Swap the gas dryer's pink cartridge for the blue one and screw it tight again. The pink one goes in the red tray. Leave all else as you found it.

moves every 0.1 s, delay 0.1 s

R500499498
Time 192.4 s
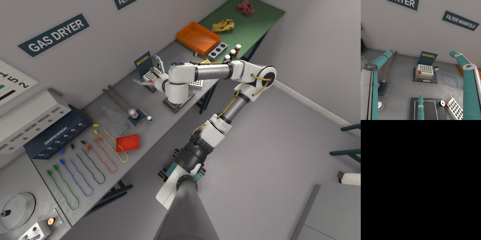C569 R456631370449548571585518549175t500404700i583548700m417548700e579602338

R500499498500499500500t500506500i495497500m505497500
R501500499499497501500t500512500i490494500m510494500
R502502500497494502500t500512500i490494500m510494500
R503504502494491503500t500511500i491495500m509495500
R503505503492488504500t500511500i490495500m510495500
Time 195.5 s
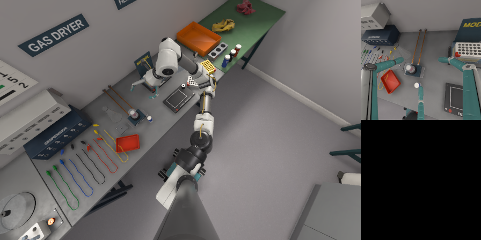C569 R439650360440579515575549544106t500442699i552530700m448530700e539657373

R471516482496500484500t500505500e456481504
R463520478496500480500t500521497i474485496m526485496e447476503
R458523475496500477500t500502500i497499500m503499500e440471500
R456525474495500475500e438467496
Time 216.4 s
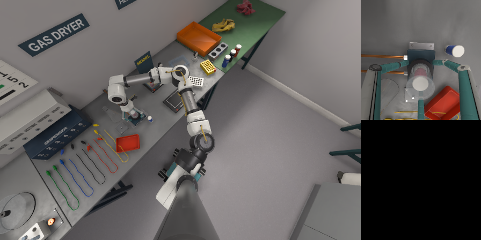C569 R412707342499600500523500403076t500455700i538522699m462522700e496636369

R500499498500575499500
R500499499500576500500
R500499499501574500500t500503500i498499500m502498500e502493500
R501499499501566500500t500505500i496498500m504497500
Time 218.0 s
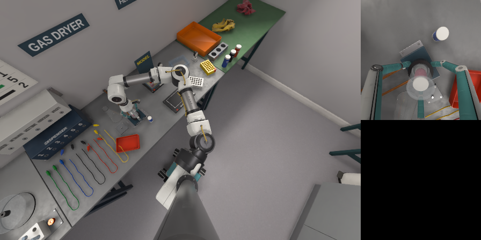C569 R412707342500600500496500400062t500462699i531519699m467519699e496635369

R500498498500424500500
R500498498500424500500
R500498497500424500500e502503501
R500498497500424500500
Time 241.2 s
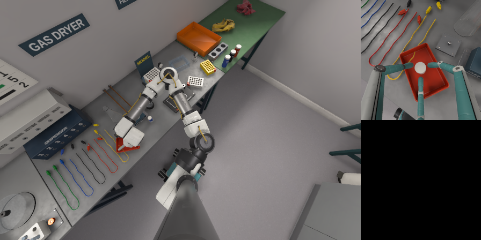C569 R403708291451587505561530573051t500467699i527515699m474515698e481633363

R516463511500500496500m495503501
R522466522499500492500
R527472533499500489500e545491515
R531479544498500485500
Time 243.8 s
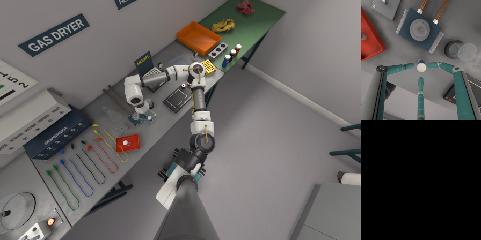C569 R438702336500600500570500572043t500473700i524514699m476514699e518635373

R501528499t500500501i500500501m500500501
R500523499t500497501m497502501
R500516499t500500501i500500501m500500501
R500510499t500505500i495497500m505498500
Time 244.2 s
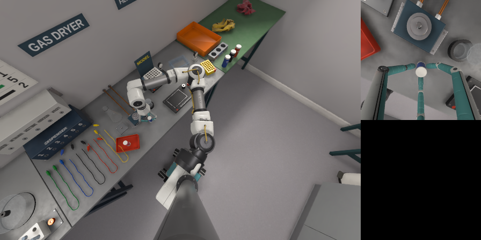C569 R438710337500600500570500572038t500474700i522513700m479512700e518639374

hold
Rt500505500i495497500m504497500
Rt500502499i497498499m503498499
Rt500506498i492496497m508495497
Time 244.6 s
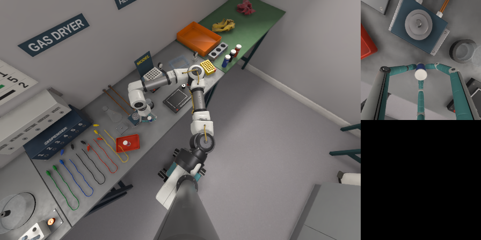C569 R438713337500600500570500572027t500480700i517510700m483510700e518640374

Rt500510497i487493495m513493495
Rt500510497i487493495m513493495
R500499498
hold
hold
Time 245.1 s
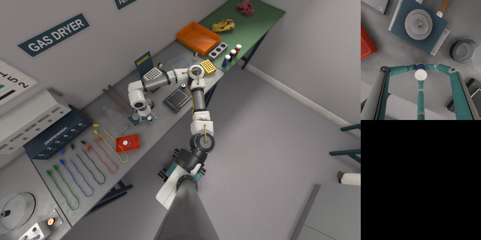C569 R438713337500600500570500572024t500481699i516509699m484509699e518640374

R500497498
R500493499
R500486499
R499477499e503489499
R494469499
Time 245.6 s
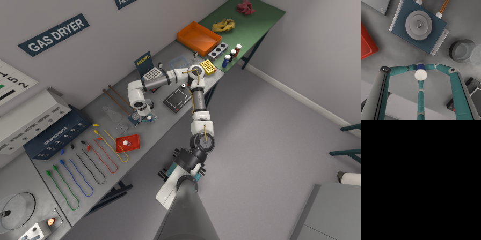C569 R438711337500600500570500572024t500481699i516509699m484509699e518640374

R487462500
R476459502
R465459504
R455462507
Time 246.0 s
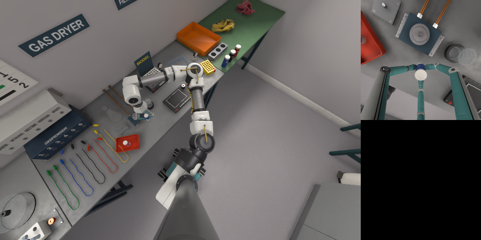C569 R433701338500600500570500572024t500481699i516509699m484509699e515636373

R448467507
R448476507
R453485506e462492489
R464495505i488492495e474495492
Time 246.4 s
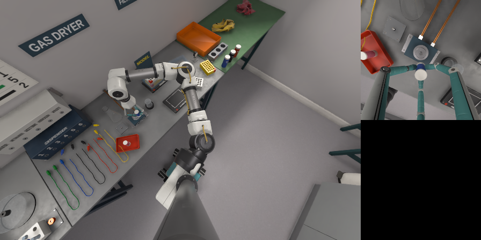C569 R417692341501600500570500572024t500481699i516509699m484509699e500630370

R475502503
R486505502
R493507500
hold
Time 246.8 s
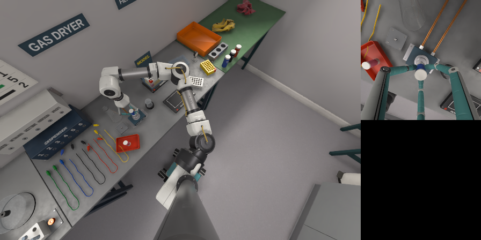C569 R412692342501600500570500572024t500481699i516509699m484509699e496629368

hold
hold
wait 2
R501500499
R501501499
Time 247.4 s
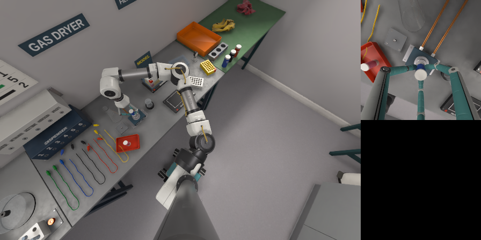C569 R411693342500600500570500572024t500481699i516509699m484509699e495630368

R501504500
R501506500
R501508500
R500509499
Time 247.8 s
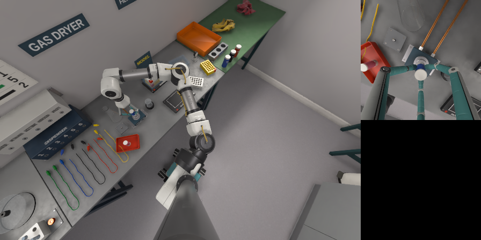C569 R411695342500600500570500572024t500481699i516509699m484509699e496630368

R500510499
R500511498
R500511498
R500511498
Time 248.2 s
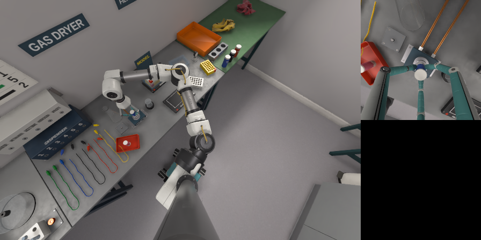C569 R411698342500600500570500572024t500481699i516509699m485509699e495632369

R500510499
R500509499
hold
hold
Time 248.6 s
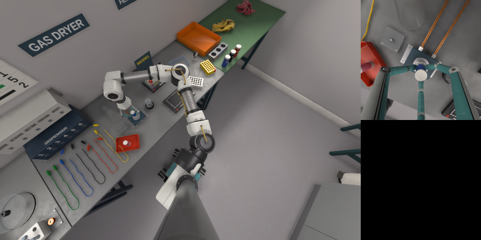C569 R411700343500600500570500572024t500482698i516509698m484510698e495633369

hold
R500504499t500504499i494496499m506496499
R500502499t500499500i500500501m501500500
R500501499i501500500m499500500
R500498498t500499500i501501500m499501500
R500494498t500498500i502501500m499501500
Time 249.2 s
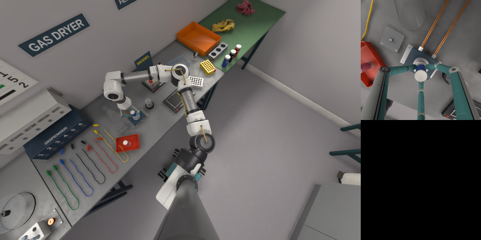C569 R411700343500600500570500572027t500480699i517510699m483511699e495633369

R501490498t500497500i503501500m498501500
R501481499t500491500i508504500m492504500
R502473500t500486501i512507501m487506501
R506466505t500485501i513508501m486507501
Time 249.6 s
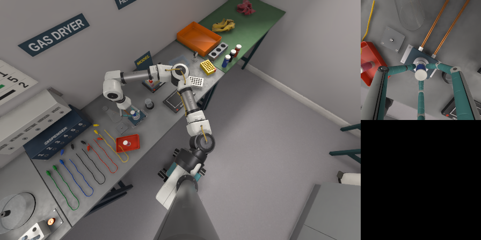C569 R411698342500600500570500572036t500475699i521512699m479513699e496632369

R511465512i509505500m491505500
R519472522t500495500i505503500
R527481532
R535491541e542503510
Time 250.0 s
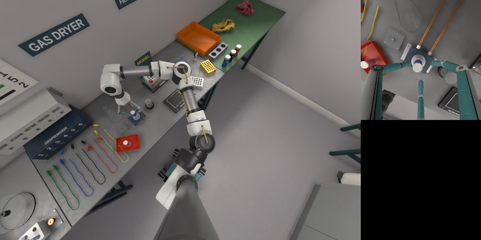C569 R414689346500600500570500572067t500460700i534520699m466520699e499629369

R540500547e546506510
R540507547
R537512543
R530516535
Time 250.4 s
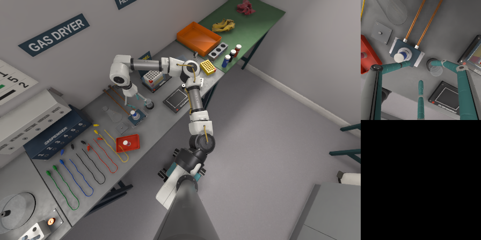C569 R426688360500600500570500572068t500459699i535520700m465520699e514631372

R523517526
R515516516
R508514508
hold
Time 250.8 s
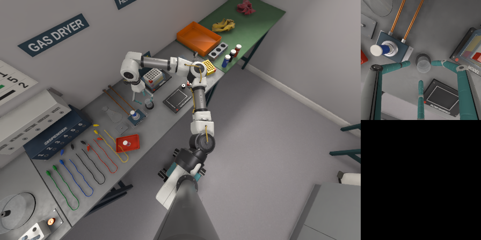C569 R432693368500600500570500572068t500459699i535520700m465520699e520634373

hold
R500501498
hold
hold
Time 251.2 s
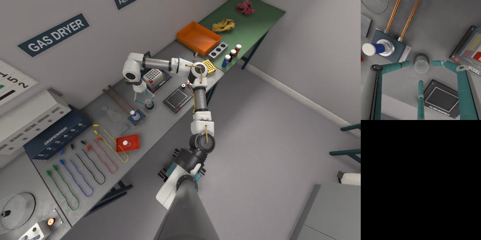C569 R433695369500600500570500572068t500459699i535520700m465520699e521635373

hold
R500502499t500503500i497499500m502499500
R500507499t500505500i496498500m504498500
R501514500t500502500m503498500
R501521500t500508498i490494498m510494498
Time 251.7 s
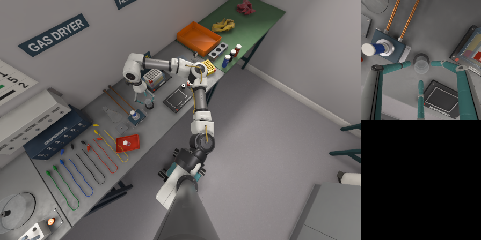C569 R433696369500600500570500572061t500463700i532519700m468519699e521636373

R501524500t500502500i498498500m502499500
R500524500i502501501m499501501
R500520500t500497501i504502501m496502501
R500514499t500502500i497498500m502499500
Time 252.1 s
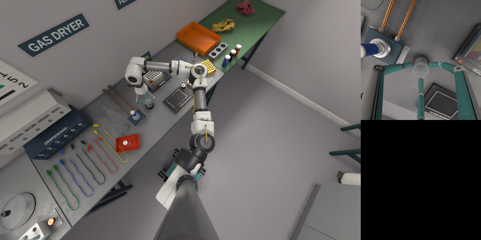C569 R433703370500600500570500572055t500466699i529517700m471517699e521638373

R501508499t500509500i495497500m508495500
R500504498t500511500i495497500m509495500
Rt500505500i495497500m504497500
Ri495497499m503497499
